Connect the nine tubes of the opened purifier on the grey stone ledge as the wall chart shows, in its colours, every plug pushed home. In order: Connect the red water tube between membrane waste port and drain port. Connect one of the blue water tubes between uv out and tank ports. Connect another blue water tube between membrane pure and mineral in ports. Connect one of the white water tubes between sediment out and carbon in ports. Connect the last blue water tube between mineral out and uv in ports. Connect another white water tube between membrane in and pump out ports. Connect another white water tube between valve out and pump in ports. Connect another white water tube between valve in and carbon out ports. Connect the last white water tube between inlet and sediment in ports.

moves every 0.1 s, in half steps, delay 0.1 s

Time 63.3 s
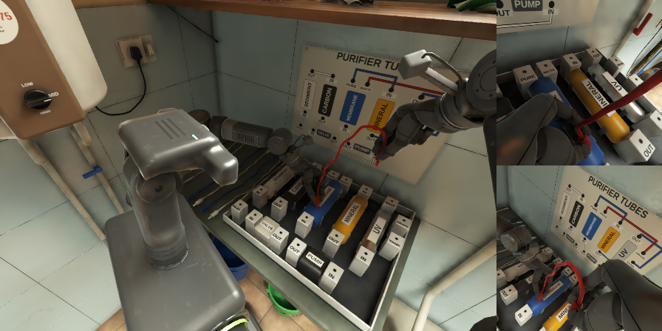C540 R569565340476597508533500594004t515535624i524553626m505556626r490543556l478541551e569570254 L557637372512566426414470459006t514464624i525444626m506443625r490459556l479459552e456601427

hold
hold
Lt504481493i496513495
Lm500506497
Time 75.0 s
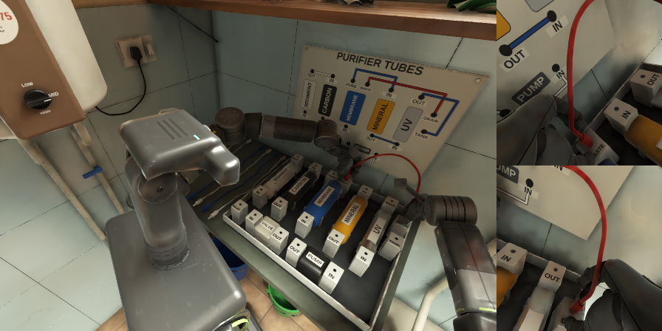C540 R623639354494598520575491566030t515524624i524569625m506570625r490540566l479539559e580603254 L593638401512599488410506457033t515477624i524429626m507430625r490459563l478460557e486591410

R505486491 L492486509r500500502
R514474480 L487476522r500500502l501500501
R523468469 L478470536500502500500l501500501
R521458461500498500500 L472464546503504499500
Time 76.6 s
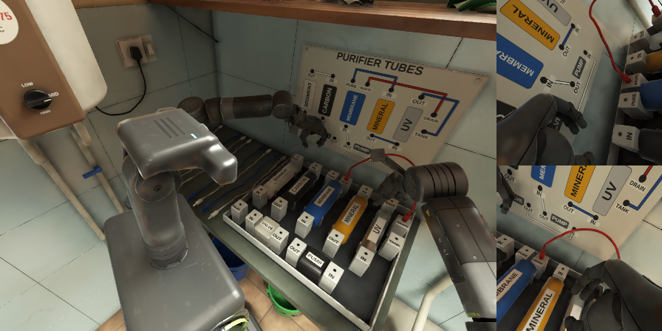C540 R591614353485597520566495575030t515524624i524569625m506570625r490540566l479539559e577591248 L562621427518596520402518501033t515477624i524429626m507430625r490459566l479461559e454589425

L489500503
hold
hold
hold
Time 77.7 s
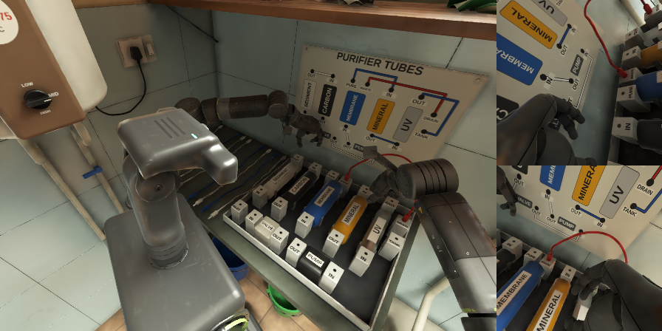C540 R588614354484597520566495575030t515524624i524569625m506570625r490540566l479539559e577590250 L560622428518596521402518504046t515490626i522413628m505445612r490459566l479461559e450590426

Li495487496m501505475
Li497494498m501502491
Lm500500495
hold
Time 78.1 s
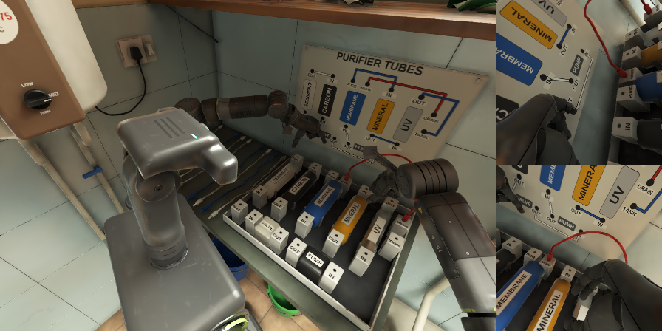C540 R588614354484597520566495575030t515524624i524569625m506570625r490540566l479539559e577590250 L560622428518596521402518504072t515512623i516394623m506457578r490459566l479461559e450590426

hold
R490498501 L493498503503502499500t500495502i500506502m500500499
R481498505500498500500 L488502509506506501500t500489502i500511502
R465498512502496501500 L477506519510510499500t500489501i500511501
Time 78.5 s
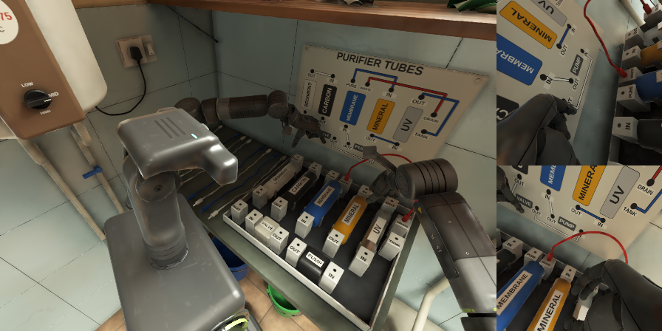C540 R587614354484597520566495575030t515524624i524569625m506570625r490540566l479539559e577590250 L560622429519596522402518505069t515510624i515397625m506456574r490459566l479461559e450590426

R453500516501496503500 L470510526514514499500t500488500i500512500
R441500521501496503500 L462512536517518499500i499510500
R436500522501496503500 L459512538519522500500i499512500e458514508
R433498525501494503500 L458516540520522498500t500497498i500512500
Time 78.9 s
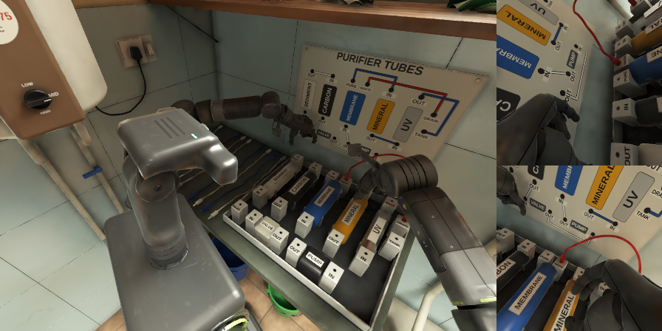C540 R578614358482596520564496577030t515524624i524569625m506570625r490540566l479539559e577590252 L555624435521593529403517516046t515496625i515413626m506456574r490459566l479461559e445593428

R433500525501494503500 L459518541520522498500t500492500i500511500
R435500524501494503500 L460522539520520498500t500488500i500512500
R435504524501494503500e496488526 L461522542520522498500t500488500i500511500
R435504524502494504500 L460524539520522498500t500490500i500506500
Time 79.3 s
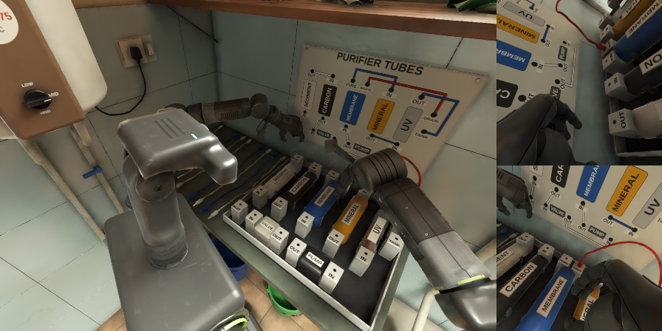C540 R564615363479596519560497580030t515524624i524569625m506570625r490540566l479539559e577587259 L546628444528588538407515534027t515485624i515429626m506456574r490459566l479461559e434598429

R435506524502494504500 L462524540520522498500t500491500i500504500
R433506525501494503500 L463528538520522498500t500497500
R435508527501494503500 L466530538520520498500t500495499i501510498m500500499r500500499
R438508526501496503500 L470534535519520500500t500499500i500501500m500500501r500501500
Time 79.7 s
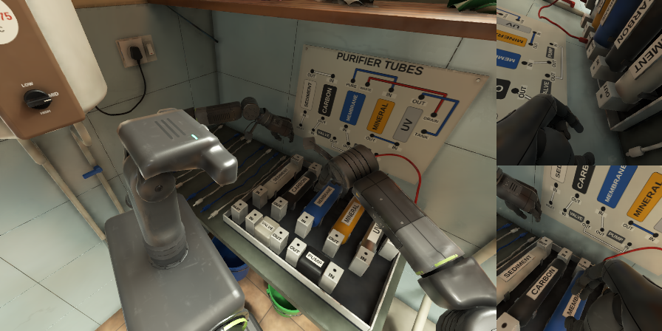C540 R553616368477595519558497582030t515524624i524569625m506570625r490540566l479539559e576586263 L540633451534583544412512547019t515478624i515432626m506456574r490459566l479461559e429602430

R438510526501496503500 L472534532517520499500t500496500m500500501
R437512523500494504500 L476532528517518499500t501492498i501505498m500500499r500500499
R436516525500494504500 L480530525515516498500t500498500i500499500m500500499r500499500
R436516525502494504500 L487526518513514498500t500499500m501500500e491508499
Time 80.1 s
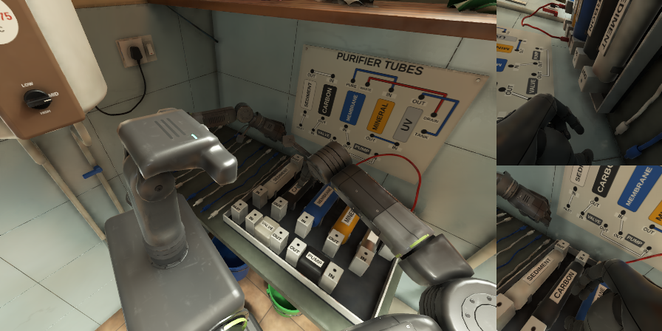C540 R541618374474595518555499583030t515524624i524569625m506570625r490540566l479539559e575585272 L535640458541577549419506558010t516472623i516438624m506456574r490460565l479461559e424607429

R439518524502494504500 L490524513510512499500i499495501m500500501r500500501
R441520525501494503500 L492524509510510499500
R443524524501494503500 L495522509510510499500
R446526524e486502543 L495522509509508501500
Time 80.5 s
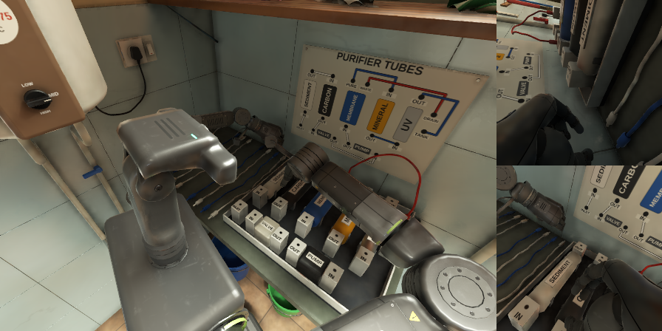C540 R529623380472594517551500586030t515524624i524569625m506570625r490540566l479539559e572586282 L534645461546573551424502565013t515473624i515434625m506456574r490460566l479461559e422609429

R454526519501496503500e487504537 L496518507507508500500
R464520513e489504531 L497514505505506499500
R477514507501498503500e492504521 L497508501
R489506503502498501500 L498502499503502499500
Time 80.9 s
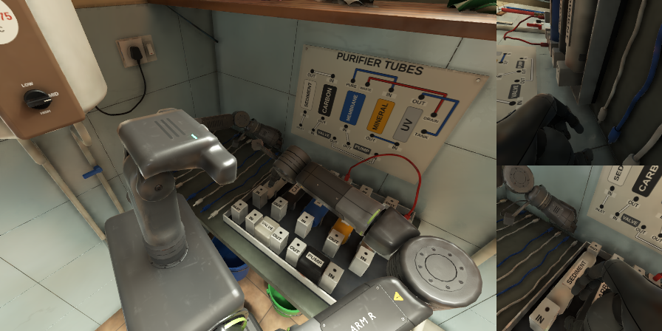C540 R522627383470594517550500587030t515524624i524569625m506570625r490540566l479539559e570586287 L533648463548571551427500568013t515473624i515433625m506456574r490460566l479461559e422611429

hold
hold
hold
R499498497
hold
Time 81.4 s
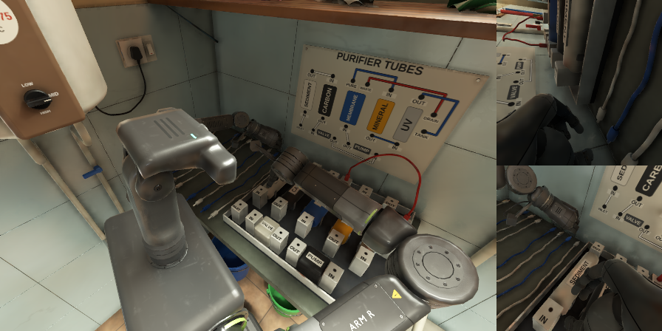C540 R521628383470594517549500587030t515524624i524569625m506570625r490540566l479539559e570586288 L533649463549570552427500569013t515473624i515433625m506456574r490460566l479461559e422611429

hold
R500498496 L501494494
R501498494
hold
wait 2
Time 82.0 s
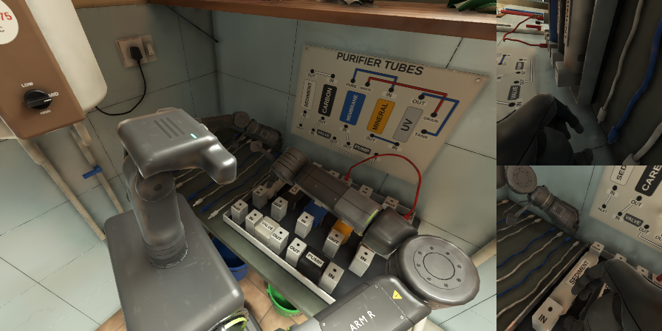C540 R521628383470594517549500587030t515524624i524569625m506570625r490540566l479539559e570587288 L533648463549570552427500569013t515473624i515433625m506456574r490460566l479461559e422611429

L499510497504500498500
L499524497510500492500
L498542496515500486500
L496552495521500480500
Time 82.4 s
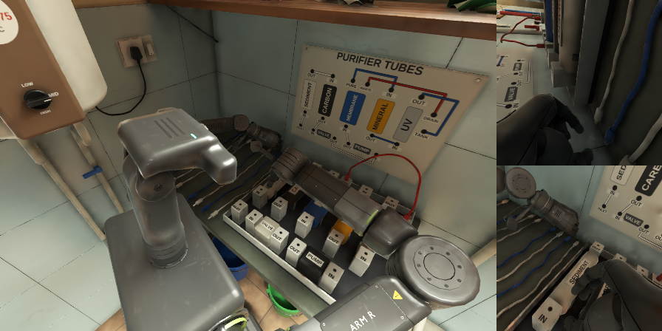C540 R521628383470594517549500587030t515524624i524569625m506570625r490540566l479539559e570587288 L534651463551567554427500569013t515473624i515433625m506456574r490460566l479461559e421612429

L493554496519500484500
L496548495514500488500
L499530497507500492500
L500518496
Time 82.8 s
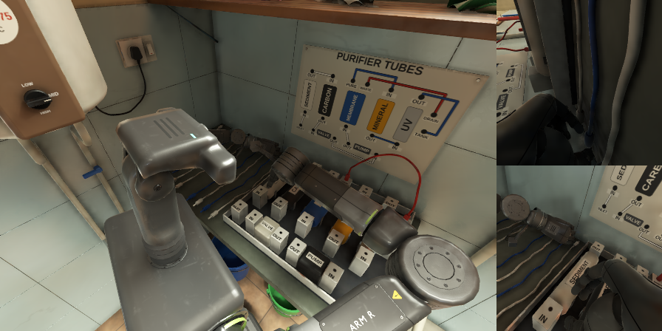C540 R521628383470594517549500587030t515524624i524569625m506570625r490540566l479539559e570587288 L533661463557556561427499569013t515473624i515433625m506456574r490460566l479461559e417616428

L499506497
hold
hold
hold
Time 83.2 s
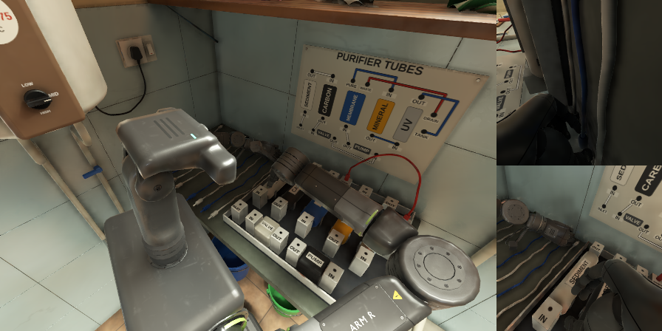C540 R521628383470594517549500587030t515524624i524569625m506570625r490540566l479539559e570587288 L533663463558555561427500569013t515473624i515433625m506456574r490460566l479461559e417618428

hold
Lt500496500i500504500
hold
Li500505500
Lt501496500i501506500
Li501506500
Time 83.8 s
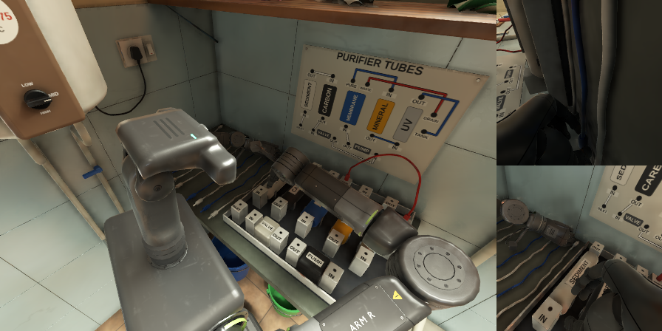C540 R521628383470594517549500587030t515524624i524569625m506570625r490540566l479539559e570587288 L533663463558555561427500569008t514469624i515435626m506456574r490460566l479461559e417618428

Li501507500
Lt500497500i501508499
Lt500497500i501509499
Lt500499499i501507498
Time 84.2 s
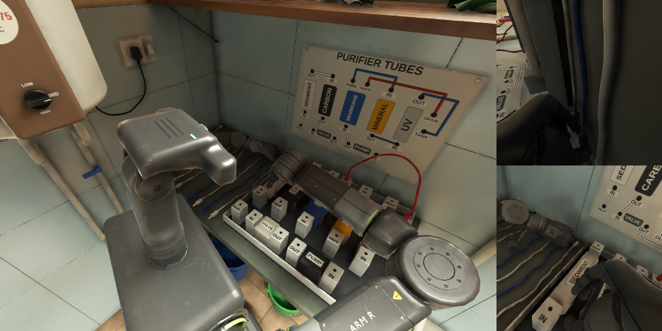C540 R521628383470594517549500587030t515524624i524569625m506570625r490540566l479539559e570587288 L533662463558555561428500569004t515467624i515439627m506456574r490460566l479461559e417618428

Lt501493497i502512496m500500498r500500498l500500499
Lt502486495i503517493m500500497r500500497l500500497
Lt502483494i503518493m500500497
L499494497t502484495m500500497r500500497
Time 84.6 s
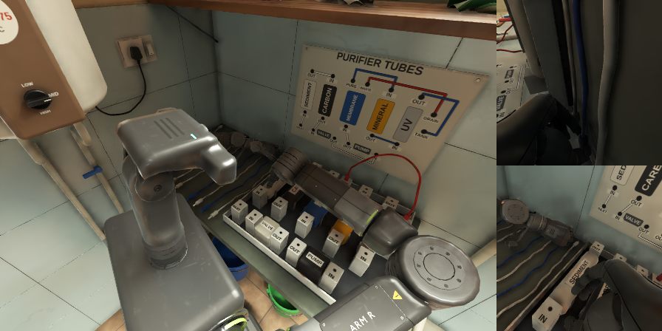C540 R521628383470594517549500587030t515524624i524569625m506570625r490540566l479539559e570587288 L533662463558555561427500569003t515467624i516442626m506456572r490460564l479461557e417618428

L498482496m500500497r500500497l501499498
L498478496i503516494m500500497l501499498
L498480496t501489497i502511496m500500497r500500497l501499498
Lt500493499i501507498m500500497l500500498
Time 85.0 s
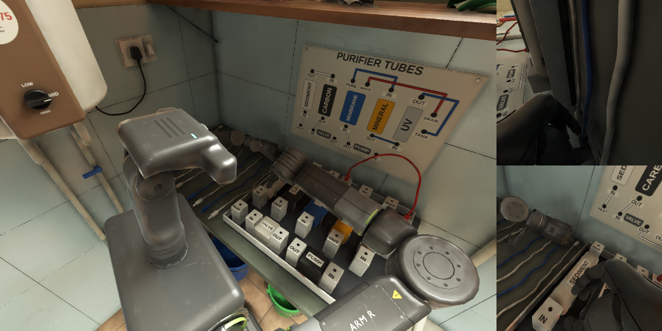C540 R521628383470594517549500587030t515524624i524569625m506570625r490540566l479539559e570587288 L533660463557555561427500569002t515467624i516442626m506456569r490460561l479460555e417617428

Lm500500497r500500497l500500498
Lt501492498m500500497r500499498
Ll500499499
Lt501490497i501509497m500499498
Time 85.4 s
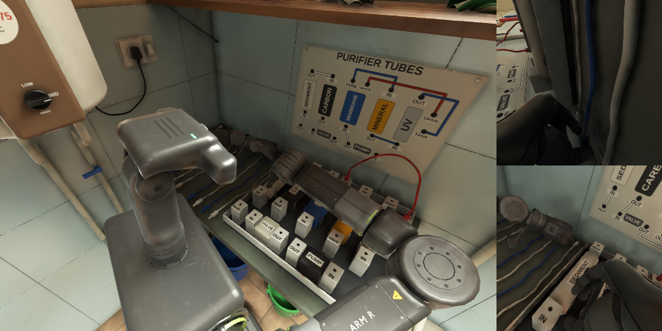C540 R521628383470594517549500587030t515524624i524569625m506570625r490540566l479539559e570587288 L533660463557555561427500569003t515467624i516442626m506456565r491459558l479460553e417617428

L499490497499500502500t501487495i502514495r499499499l500499499
L499482497498500503500t501486495
L498468496494500506500t502485495i503515495m500500499
L494458494490498508500r500499499l500500499e503476502
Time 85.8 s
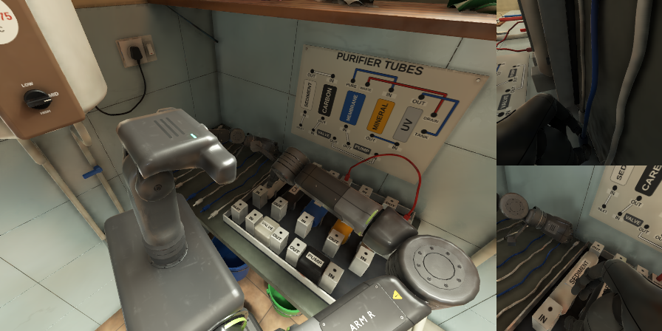C540 R521628383470594517549500587030t515524624i524569625m506570625r490540566l479539559e570587288 L533658463557556560427500569003t515466624i516442626m506455564r490458557l478458552e417616428

L492444493487496511500
L491434492485496514500
L489424491481494516500
L488416493476492521500
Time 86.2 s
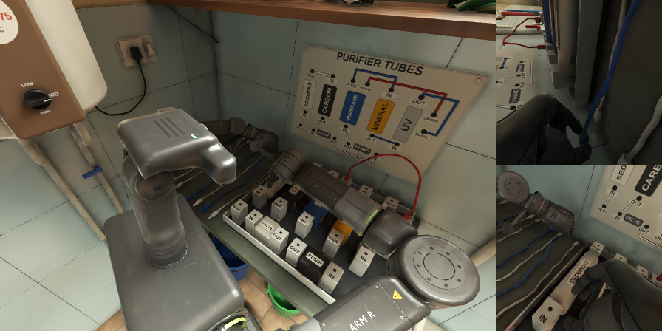C540 R521628383470594517549500587030t515524624i524569625m506570625r490540566l479539559e570587288 L531649462551565556426500567003t516466624i517442626m506455563r490458556l478458551e417612428

L485408494472490523500
L482406491471490525500t501484495i501517494r500499499e528456503
L478404489470488524500i502517494
L477408491470486524500t501486496i502515495
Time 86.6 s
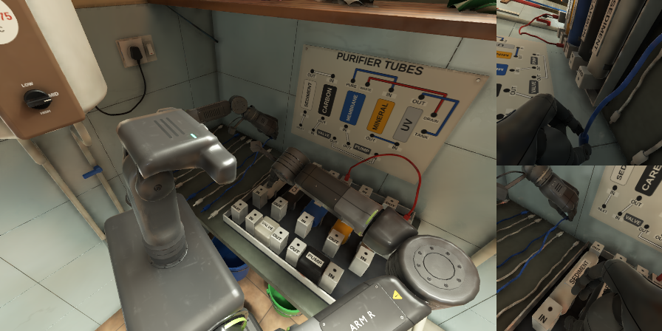C540 R521628383470594517549500587030t515524624i524569625m506570625r490540566l479539559e570587288 L528633460537581545422501563003t516466624i516442626m507455563r490457556l478458551e421605429

L476414490467486524500t501483494i503518493
L474420489468484523500t502479492i503521491
L472424488468484523500t503476491i505524490
L471428490469482521500t503474489i505527488
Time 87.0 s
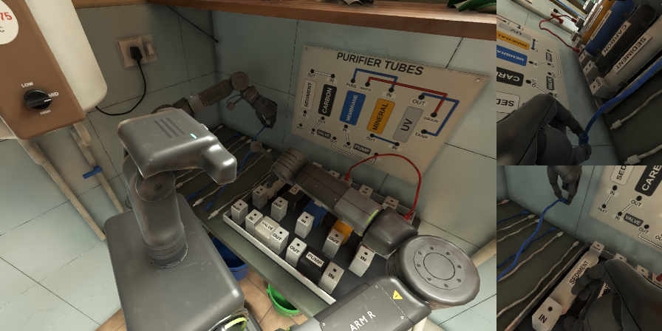C540 R521628383470594517549500587030t515524624i524569625m506570625r490540566l479539559e570587288 L522617458520593529416501554002t516466624i516442626m507455563r490457556l478458551e428597429

L469430489467482520500t503471487i506529486e533458492
L468432488465480519500t502478491i504522490m500500499e529458490
L464436486466478517500t501486496i502515495
L463438485467478515500i502515494
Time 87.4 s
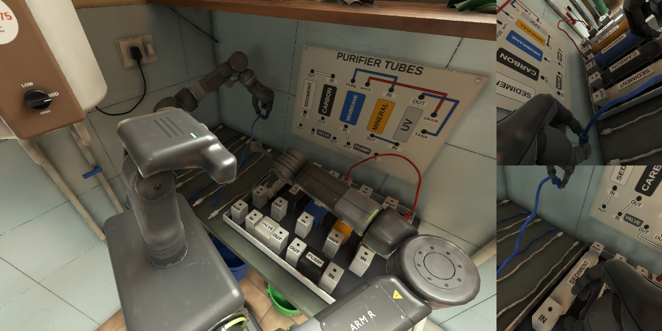C540 R521628383470594517549500587030t515524624i524569625m506570625r490540566l479539559e570586288 L516605456506599509410501544002t516465624i518442626m507455562r490457556l478458551e434590427

L462440486468476514500
L461442484467476513500
L459446483468476511500t502485495i502514495
L458448480467476508500
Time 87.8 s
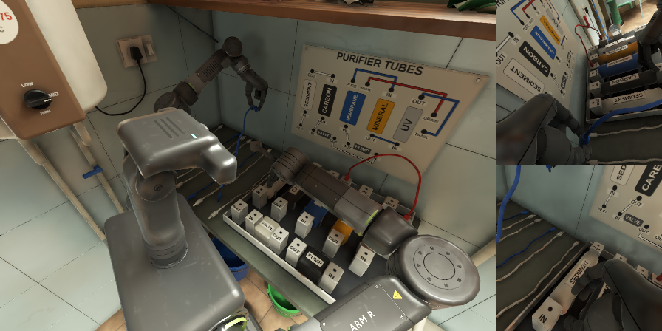C540 R521628383470594517549500587030t515524624i524569625m506570625r490540566l479539559e570587288 L508594453498599488404501529003t515467625i516442626m507455562r490457556l478458551e436585426

L457448479468474507500
L453450477468472507500
L452452476469470505500
L451456473470470503500e451498496
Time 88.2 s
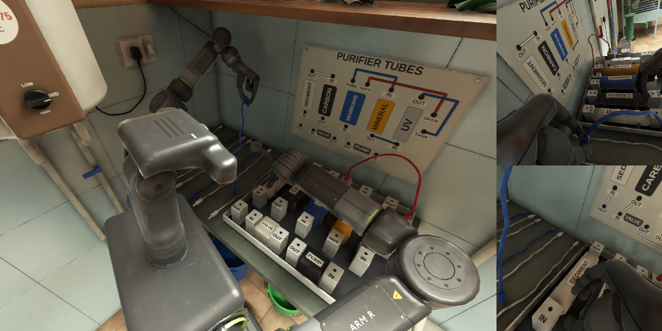C540 R521628383470594517549500587030t515524624i524569625m506570625r490540566l479539559e570587288 L500585448497594467401501511003t516466624i516442626m507455562r490457556l478458551e433583425

L451458469473470502500
L451460466474468501500
L454462463478468498500
L459466466480470498500
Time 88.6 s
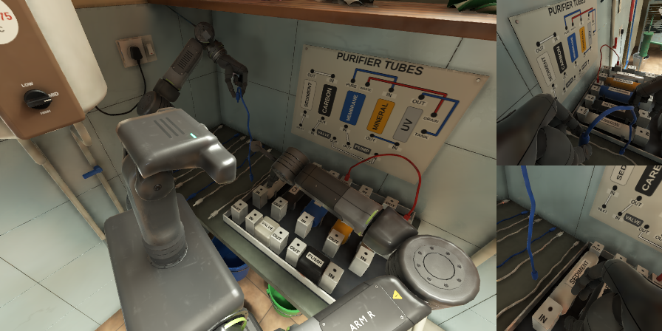C540 R521628383470594517549500587030t515524624i524569625m506570625r490540566l479539559e570587288 L491577443505587451400500491003t516466624i516442626m507455562r490457556l478458551e423584424

L466472468485474498500
L469476470487478499500
L474480473489482498500
L479484476492486498500
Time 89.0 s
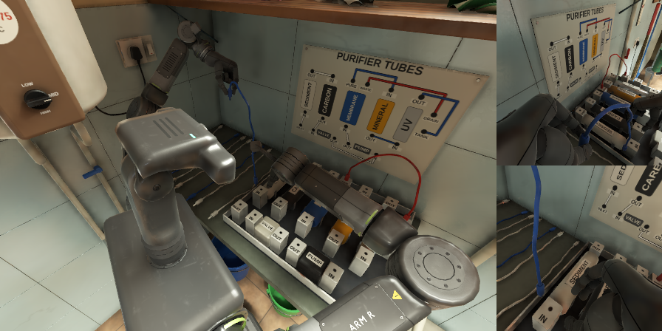C540 R521628383470594517549500587030t515524624i524569625m506570625r490540566l479539559e570587288 L485572437515582444403500474003t516466624i516442626m507455562r490457556l478458551e413587424

L485488482496488500500
L489492487498492499500
hold
hold
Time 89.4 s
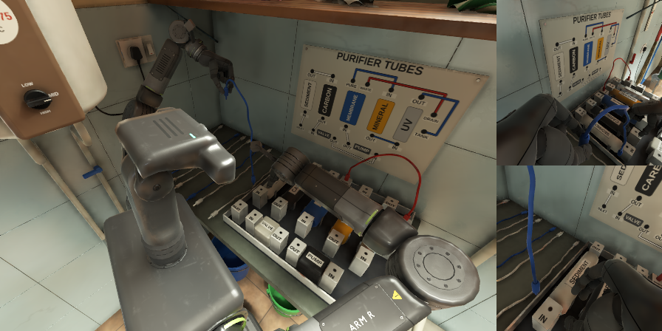C540 R521628383470594517549500587030t515524624i524569625m506570625r490540566l479539559e570587288 L482571434520580443406500467003t516466624i516442626m507455562r490457556l478458551e409590423

hold
hold
L500496496
hold
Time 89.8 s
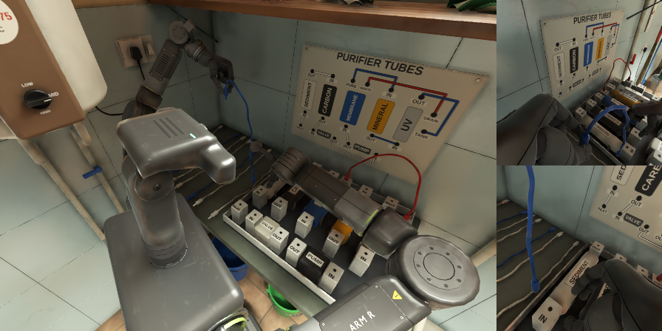C540 R521628383470594517549500587030t515524624i524569625m506570625r490540566l479539559e570587288 L482571434520580443406500467003t516466624i516442626m507455562r490457556l478458551e408590423

hold
hold
Lt500485494m500500501
hold
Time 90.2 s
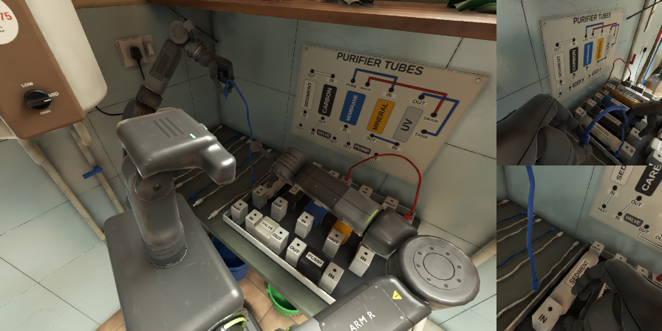C540 R521628383470594517549500587030t515524624i524569625m506570625r490540566l479539559e570587288 L482570434520580443406500467003t516466624i516442626m507455562r490457556l478458551e408590423

hold
hold
hold
hold
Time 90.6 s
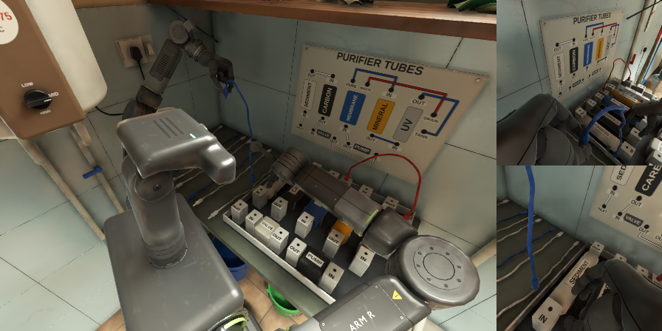C540 R521628383470594517549500587030t515524624i524569625m506570625r490540566l479539559e570587288 L482570434520580443406500467003t516466624i516442626m507455563r490457556l478458551e408590423

hold
hold
hold
hold
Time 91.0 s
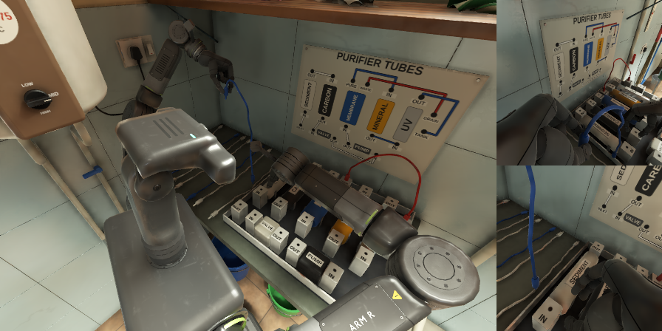C540 R521628383470594517549500587030t515524624i524569625m506570625r490540566l479539559e570587288 L482570434520580443406500467002t516466624i516442626m507455563r490457556l478458551e408590423

hold
hold
hold
hold
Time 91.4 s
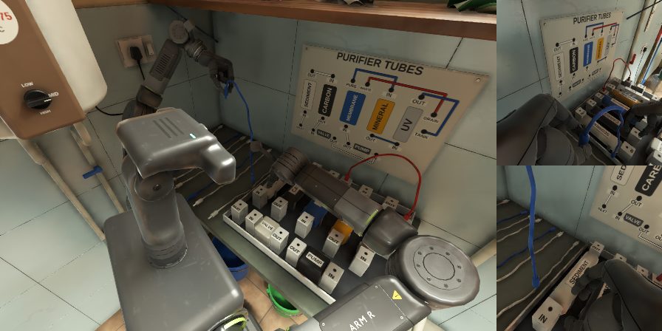C540 R521628383470594517549500587030t515524624i524569625m506570625r490540566l479539559e570587288 L482570434520580443406500467002t516466624i516442626m507455563r490457556l478458551e408590423

hold
hold
hold
hold
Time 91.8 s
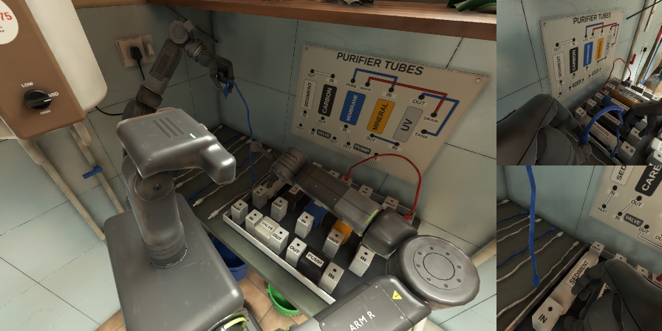C540 R521628383470594517549500587030t515524624i524569625m506570625r490540566l479539559e570587288 L482570434520580443406500467002t516466624i516442626m507455563r490457556l478458551e408590423

hold
hold
hold
hold
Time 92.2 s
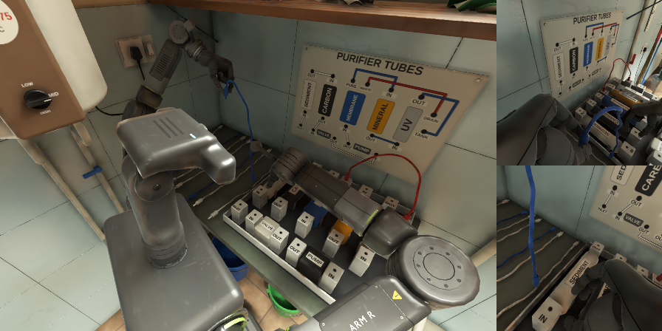C540 R521628383470594517549500587030t515524624i524569625m506570625r490540566l479539559e570587288 L482570434520580443406500467002t516466624i516442626m507455563r490457556l478458551e408590423

hold
hold
hold
hold
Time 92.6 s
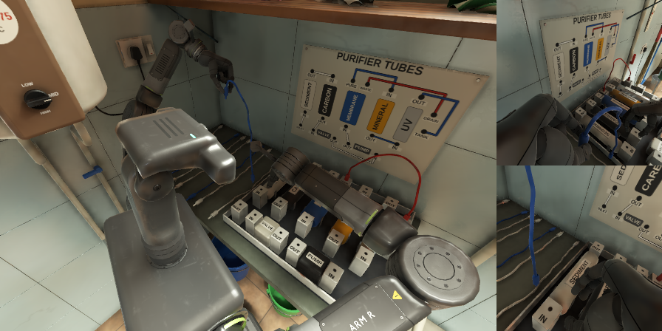C540 R521628383470594517549500587030t515524624i524569625m506570625r490540566l479539559e570587288 L482570434520580443406500467002t516466624i516442626m507455563r490457556l478458551e408590423

hold
hold
hold
hold
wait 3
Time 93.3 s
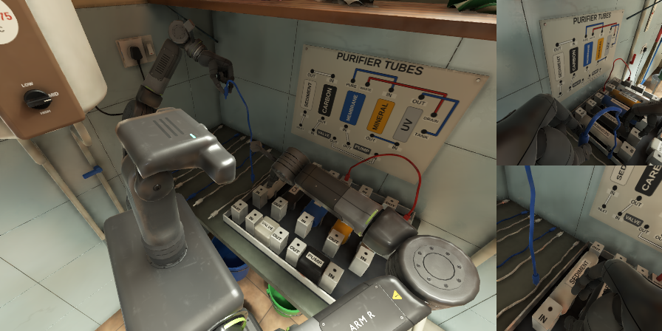C540 R521628383470594517549500587030t515524624i524569625m506570625r490540566l479539559e570587288 L482570434520580443406500467002t516466624i516442626m507455563r490457556l478458551e408590423

hold
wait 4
Lt499486496i503515495
hold
hold
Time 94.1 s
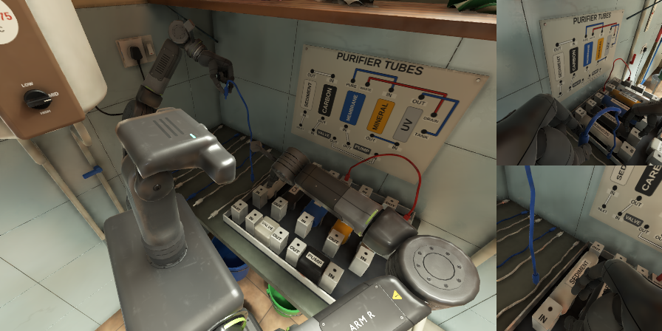C540 R521628383470594517549500587030t515524624i524569625m506570625r490540566l479539559e570587288 L482570434520580443406500467002t516466624i516441626m507455563r490457556l478458551e408590423

hold
hold
hold
Lt503486495
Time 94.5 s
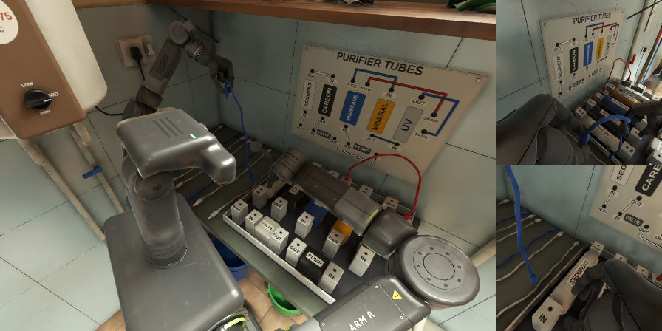C540 R521628383470594517549500587030t515524624i524569625m506570625r490540566l479539559e570587288 L482570434520580443406500467002t513465624i517441626m507455563r490457556l478458551e408590423

hold
hold
hold
hold
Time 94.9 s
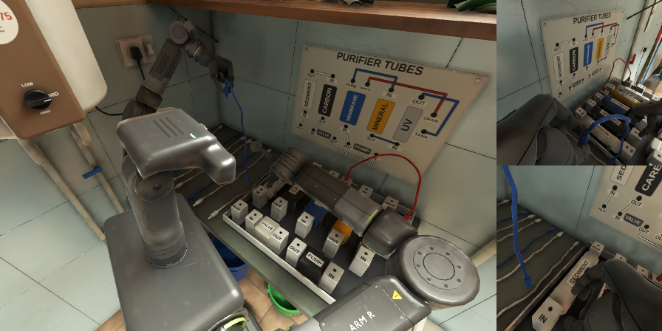C540 R521628383470594517549500587030t515524624i524569625m506570625r490540566l479539559e570587288 L482570434520580443406500467002t514465624i517441626m507455563r490457556l478458551e408590423

hold
hold
Lt504486495
hold
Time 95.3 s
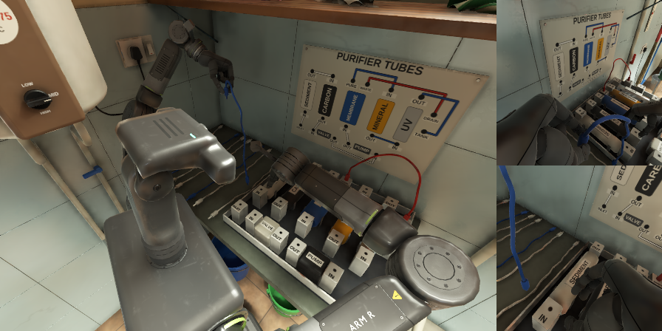C540 R521628383470594517549500587030t515524624i524569625m506570625r490540566l479539559e570587288 L482570434520580443406500467002t514465624i517441626m507455563r490457556l478458551e408590423

hold
hold
hold
hold
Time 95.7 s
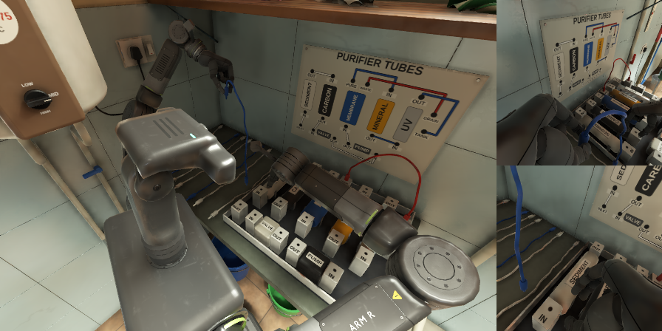C540 R521628383470594517549500587030t515524624i524569625m506570625r490540566l479539559e570587288 L482570434520580443406500467002t516465624i517441626m507455563r490457556l478458551e408590423

hold
hold
hold
hold
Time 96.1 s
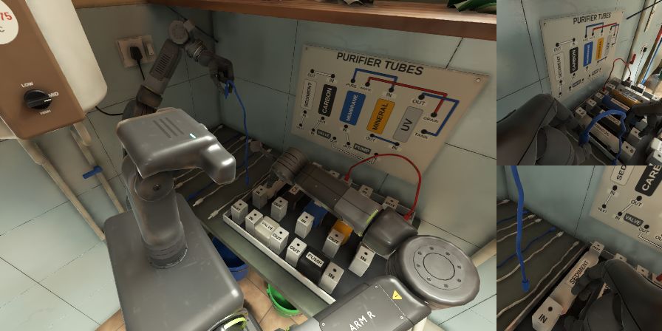C540 R521628383470594517549500587030t515524624i524569625m506570625r490540566l479539559e570587288 L482570434520580443406500467002t516465624i517441626m507455563r490457556l478458551e408590423

hold
hold
hold
hold
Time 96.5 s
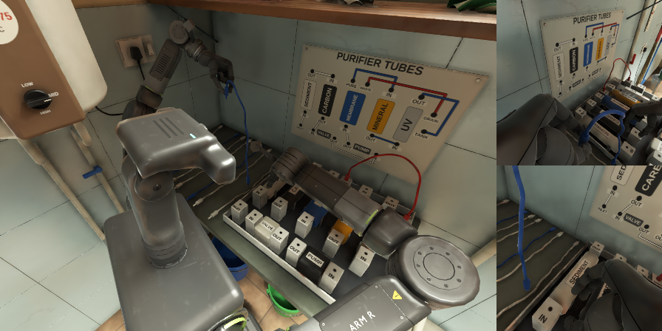C540 R521628383470594517549500587030t515524624i524569625m506570625r490540566l479539559e570587288 L482570434520580443406500467002t516465624i517441626m507455563r490457556l478458551e408590423

hold
hold
hold
hold
